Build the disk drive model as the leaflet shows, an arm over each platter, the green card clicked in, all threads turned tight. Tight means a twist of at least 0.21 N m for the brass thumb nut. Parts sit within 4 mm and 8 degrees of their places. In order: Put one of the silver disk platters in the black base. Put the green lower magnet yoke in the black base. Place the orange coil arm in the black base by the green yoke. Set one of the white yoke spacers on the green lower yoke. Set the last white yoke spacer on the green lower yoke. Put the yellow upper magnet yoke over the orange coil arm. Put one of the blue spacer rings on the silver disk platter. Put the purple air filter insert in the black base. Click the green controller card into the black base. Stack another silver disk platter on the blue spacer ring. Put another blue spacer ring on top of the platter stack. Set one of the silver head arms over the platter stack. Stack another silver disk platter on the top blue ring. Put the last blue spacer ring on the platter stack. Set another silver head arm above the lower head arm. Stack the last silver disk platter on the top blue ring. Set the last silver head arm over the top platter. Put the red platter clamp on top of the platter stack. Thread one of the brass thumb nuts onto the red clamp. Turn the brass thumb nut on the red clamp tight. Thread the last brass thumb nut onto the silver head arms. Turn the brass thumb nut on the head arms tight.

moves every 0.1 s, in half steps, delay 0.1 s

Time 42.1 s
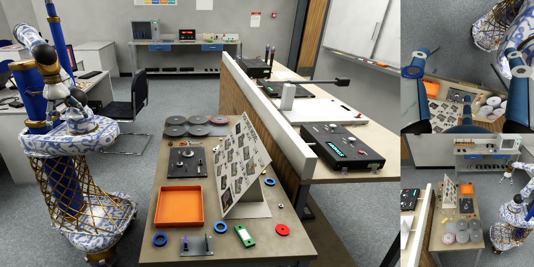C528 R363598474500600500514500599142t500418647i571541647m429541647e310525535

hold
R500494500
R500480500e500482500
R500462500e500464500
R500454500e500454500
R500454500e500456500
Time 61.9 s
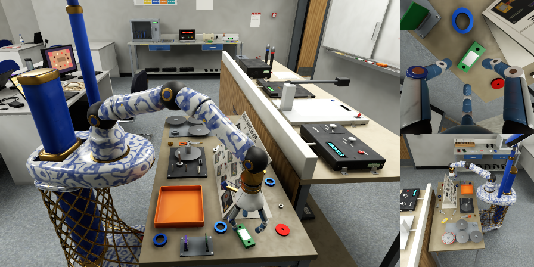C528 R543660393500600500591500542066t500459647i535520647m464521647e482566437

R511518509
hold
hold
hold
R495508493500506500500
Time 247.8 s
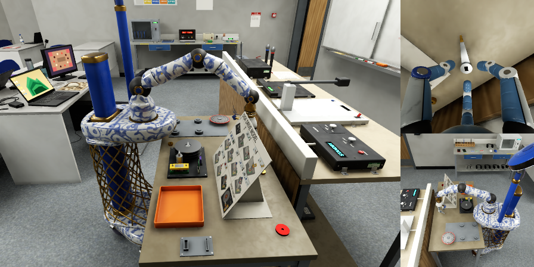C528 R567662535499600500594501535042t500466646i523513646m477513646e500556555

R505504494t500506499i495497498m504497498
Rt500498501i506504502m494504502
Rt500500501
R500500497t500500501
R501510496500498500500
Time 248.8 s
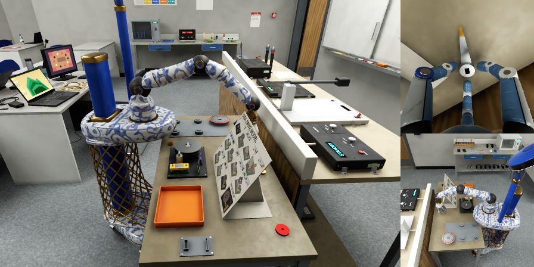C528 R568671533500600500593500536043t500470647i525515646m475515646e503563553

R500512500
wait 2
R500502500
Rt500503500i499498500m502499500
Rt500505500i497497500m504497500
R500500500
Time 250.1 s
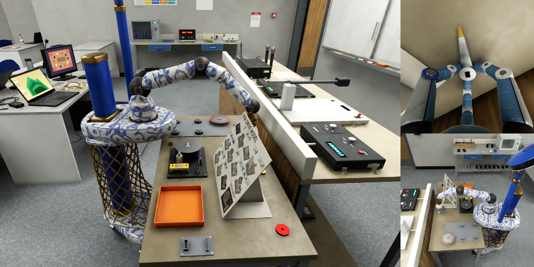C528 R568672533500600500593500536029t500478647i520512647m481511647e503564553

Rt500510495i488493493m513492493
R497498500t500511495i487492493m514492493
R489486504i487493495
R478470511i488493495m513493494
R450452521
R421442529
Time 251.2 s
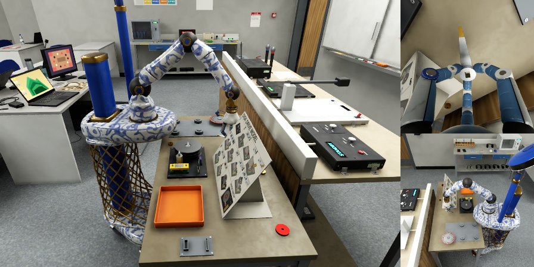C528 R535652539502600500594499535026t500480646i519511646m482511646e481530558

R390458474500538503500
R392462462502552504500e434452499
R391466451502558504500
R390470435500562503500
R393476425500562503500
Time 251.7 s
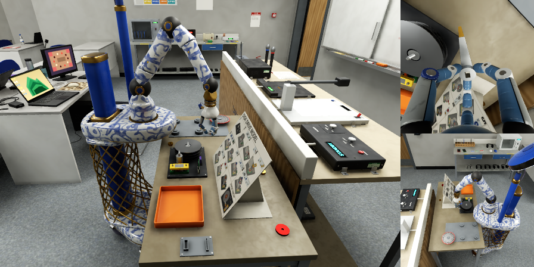C528 R506642528501600500600499491026t500480646i519511646m482511646e463516556

R400482417500562503500
R406488409500560503500
R416496410500554503500
R427504411499544502500
R438514414498526503500
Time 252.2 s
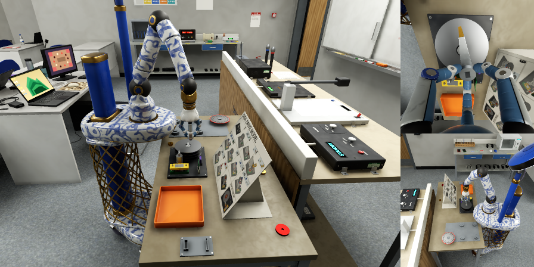C528 R484640506501600501584500445026t500480646i519511646m482511646e455513547

R447520425
R466524447499502502500
R483524473
R495516491
hold
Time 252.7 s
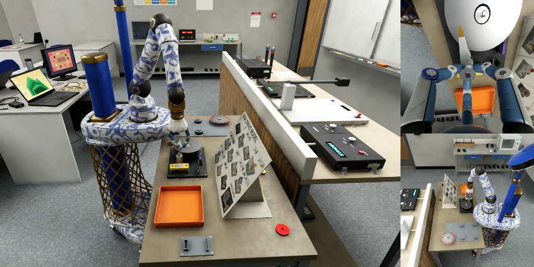C528 R476645494500600500582500442026t500480646i519511646m482511646e460517539

hold
hold
R500504500
R500508500500502500500
R500508500
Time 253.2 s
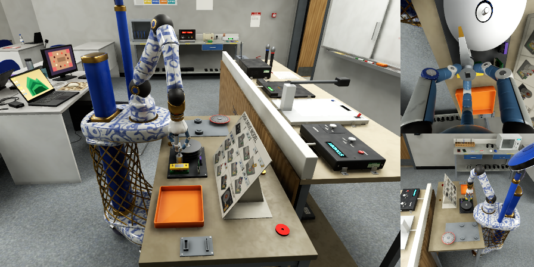C528 R476647494500600500581500442026t500480646i519511646m482511646e461517538

R502508501
R500508500
R500508500
R500506500
hold
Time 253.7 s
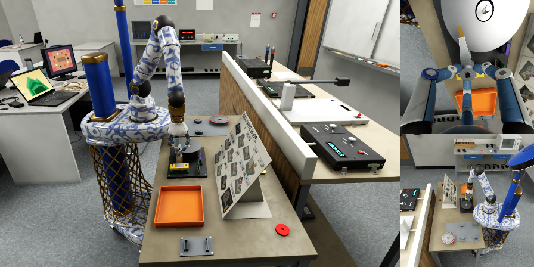C528 R477649494500600500581500441026t500480646i519511646m482511646e462518537

hold
hold
R500506500
R500514500
R500514500
R500512500
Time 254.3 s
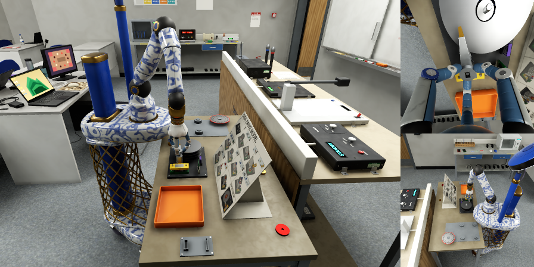C528 R477651494500600500581500441026t500480646i519511646m482511646e463519536

R500510500
R500508500
R500504500
hold
R500500500
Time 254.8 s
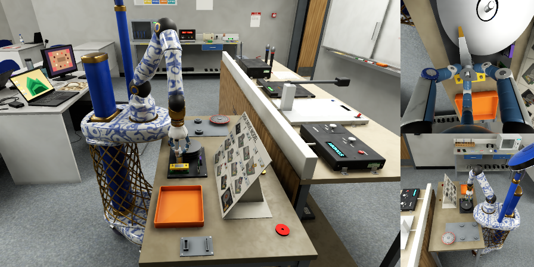C528 R477653494500600500581500441026t500480646i519511646m482511646e464520534

hold
R500500500
R500506500
R500510500e512508497
R500508500
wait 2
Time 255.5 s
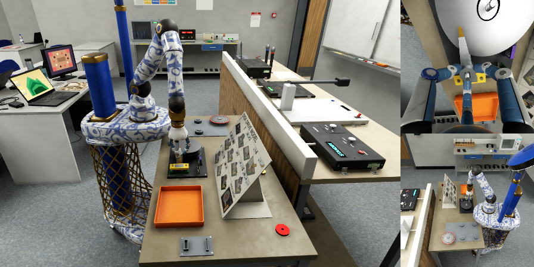C528 R477654494500600500581500441026t500480646i519511646m482511646e466521534

Rt500505498i494496497m507496497
R500500500t500499500i499500500m500499500
R500498500i501500500m499500500
R500496500t500499500i501501500m499501500
R500492500t500498500i502501500m499501500
R500486500t500497500i502501500m498502500
R500472500t500497500i503502500m497502500
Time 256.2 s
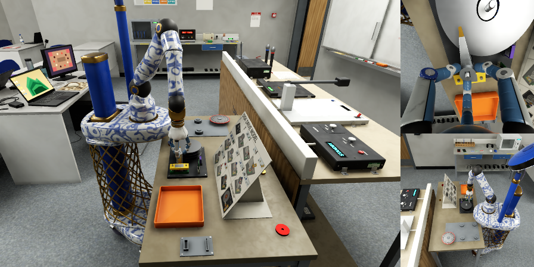C528 R477653494500600500581500441032t500477646i521512646m480512646e465520535

R500458500t500497500i502501500
R500456500m498501500
R500464500t500498500
R500480500
Rm499500500
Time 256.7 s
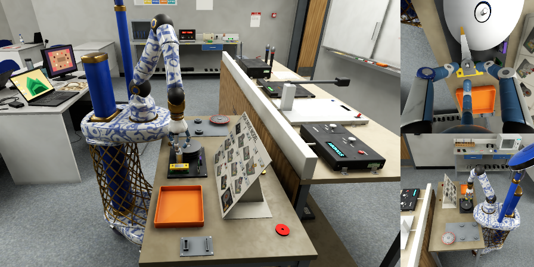C528 R476643495500600500581500441038t500473646i524513646m477514646e459516540

hold
hold
B500498500
B501492500
B502484500
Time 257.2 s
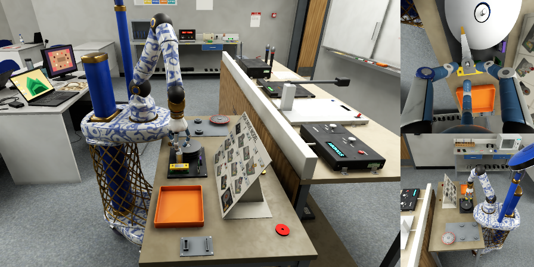C528 R476643494500600500581500441039t500472646i524513646m476514647e459516539

B502475500
B503467500
B504460500
B505453500
B506448499
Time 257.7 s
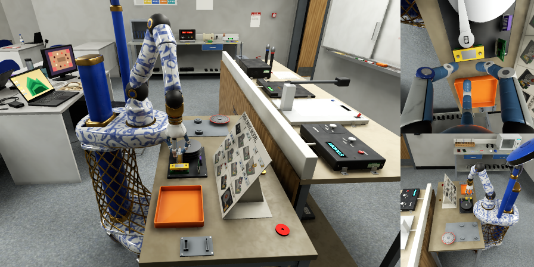C528 R475643475500600500581500441039t500472646i524513646m476514647e458516521

B506444499
B506442500
B506439500
B507439500
B506440500
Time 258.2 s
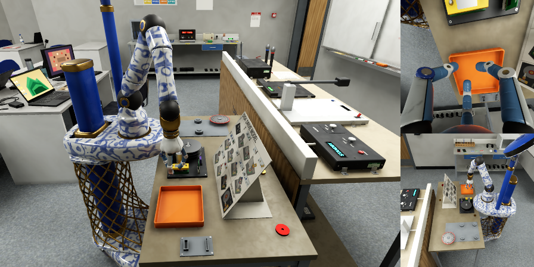C528 R474644445500600500581500441039t500472646i524513646m476514647e457516491

B506443500
B505448499
B505454499
B504460500
B504467500
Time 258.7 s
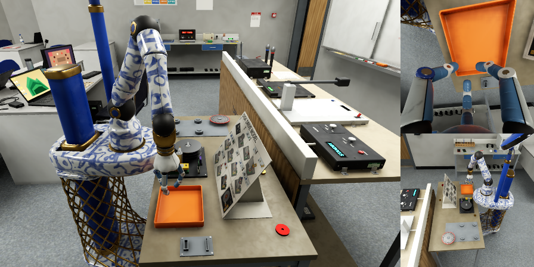C528 R472644417500600500581500441039t500472646i524513646m476514647e455516465

B503475500
B502484500
B501492500
B505492500
B515484500
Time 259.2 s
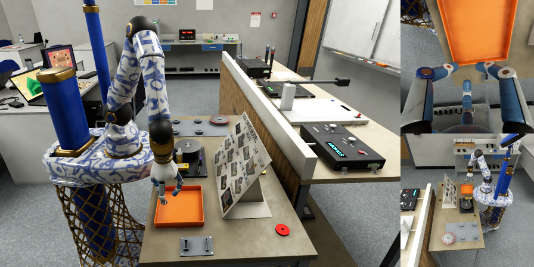C528 R472643411500600500581500441039t500472646i524513646m476514647e455516456

B525474500
B531468500
B531468500
B525474500
B516484500
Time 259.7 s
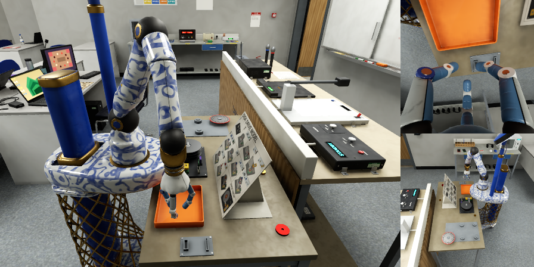C528 R484644393500600500581500441039t500472646i524513646m476514647e467516440

hold
R498498503
hold
hold
hold
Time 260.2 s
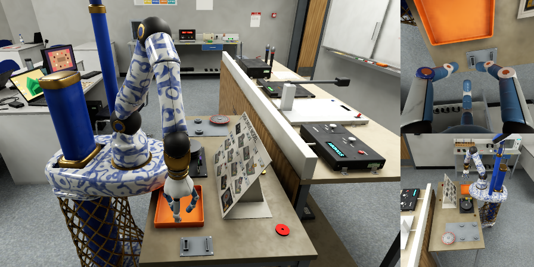C528 R486644391500600500581500441039t500472646i524513646m476514647e468516438

hold
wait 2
Rt500497501i503502501m497502501
Rt500484504i514508504m486508504
Rt500465504i530517504m471517504
Rt500458501i537521501m464521501
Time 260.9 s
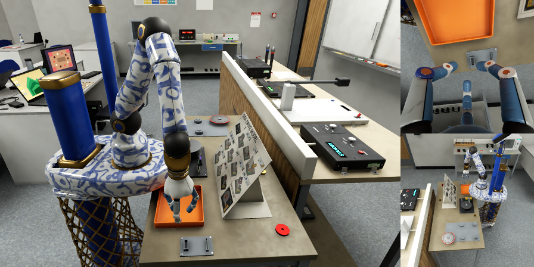C528 R485644392500600500581500441057t500463649i531518649m468518649e468516438

Rt500463496i535520496m466520496
Rt500478496
hold
Rt500496499
hold
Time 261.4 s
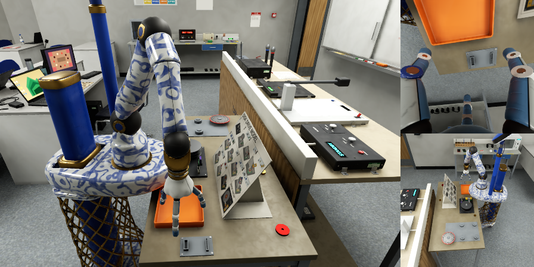C528 R485644392500600500581500441142t500419647i570540647m430540647e468516438

hold
R515504504t500511500i495497500m505497500
R533508506t500513500i490494500m510494500
R566512507t500511500i489494500m510494500
R595514506t500507500i490495500m509495500
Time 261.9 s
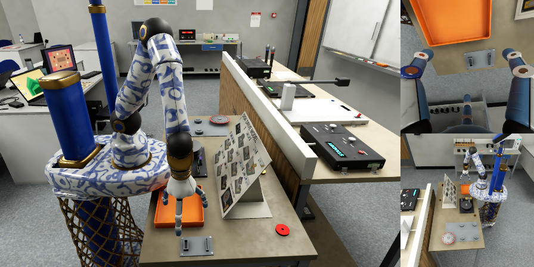C528 R490645393500600500581500441129t500429647i563536647m437536647e473518438

R616512503t500506500i490495500m509495500
R626508493i490494500m510495500
R629504483t500505500i490494500m509495500
R628502477t500506500i490494500m509494500
R628500474500498497500t500508500i490494500m510494500e562560496
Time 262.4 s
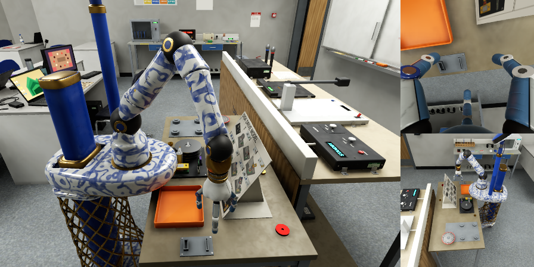C528 R521647391499600500581501441101t500438647i549528647m450529647e489530440

R629500473500494497500t500508500i490494499m510494500
R630502476500488497500t500508499i490494494m510494496
R629506480500482497500t500508499i491495492m510494492
R626514493500480497500t500508500i495497495m504498496
R622524511500480497500t500510497i498499497m503498496
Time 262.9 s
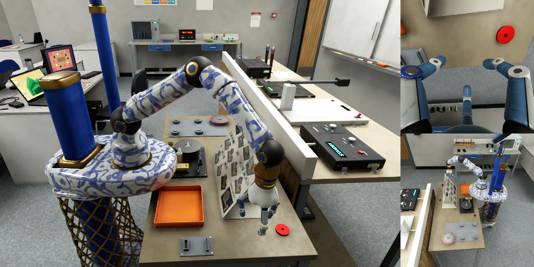C528 R554648386499600501586501449069t500450646i533519640m466519642e504550435

R607540539500480497500t500510494i500500499m500500499
R589554561500482497500t500506500i493496497m508495496
R561556571498486496500t500501499i500500499m501500499
R536552567498490496500t500503498i499499500m501500500
R517540549t500509495i494497498m505497498
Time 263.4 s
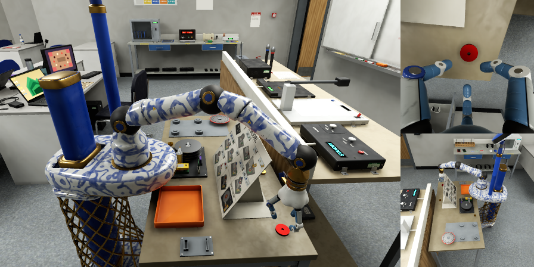C528 R577661401499600500593501463057t500461643i530517638m470518639e512566438

R508528529t500501497i502501501m498501500
R503514512t500499498
hold
R500500500
hold
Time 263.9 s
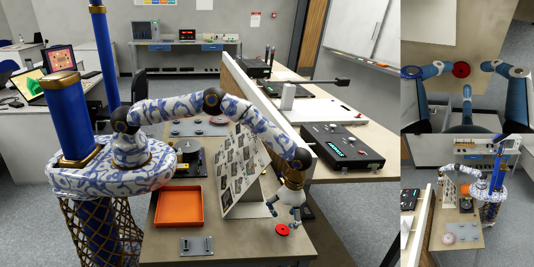C528 R578665405500600500593500464058t500463639i532518639m468518639e513568440

hold
Re499498492
Re495492478
Re491488467
Re492490465
Re491492467
